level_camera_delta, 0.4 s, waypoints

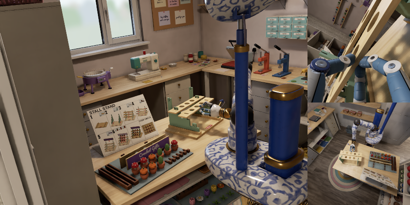R 252 717 1819, -76 0 65, 0 100 0, 3, tips 0 -14 146, 6 5 144, -4 5 145. Base. Camera 1661, -3 33 94, 99 10 0

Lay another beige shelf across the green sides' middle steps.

R492505505498502503521t500526484i476484479m527482475 B500500500
